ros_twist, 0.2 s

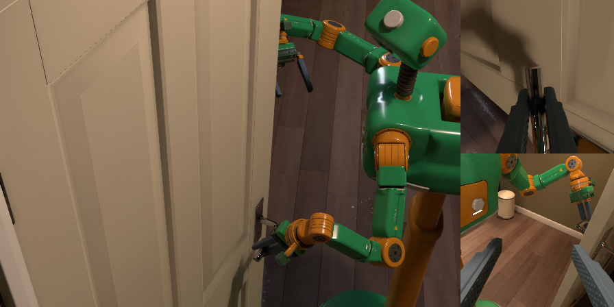R 327 -59 1195, -42 83 -36, 88 47 5, 80. L 356 345 1006, 59 -25 -77, 74 -20 64, 16. Camera 265 1425 2364, 11 -71 -69, -99 -16 1

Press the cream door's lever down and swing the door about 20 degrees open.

right_twist: {linear: {x: 0.000, y: 0.000, z: 0.000}, angular: {x: 0.00, y: 0.00, z: 0.00}}
right_gripper: {position: 0.080}
left_twist: {linear: {x: -0.062, y: 0.026, z: 0.013}, angular: {x: 0.13, y: -0.08, z: -0.07}}
left_gripper: {position: 0.000}
